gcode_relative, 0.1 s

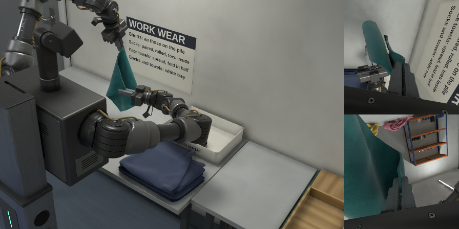R 504 133 948, -30 95 0, -95 -30 0, 3. L 542 172 1135, 38 1 -93, 93 5 38, 3. Base. Camera -620 -1004 1847, 67 51 -54, 63 -78 5

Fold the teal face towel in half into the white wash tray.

T1 G91 G1 X1.7 Y-12.3 Z3.6 A-2.6 B-1.2 C-1.0 S0.0
T2 G91 G1 X1.2 Y-2.3 Z0.0 A-0.5 B0.2 C-0.4 S0.0
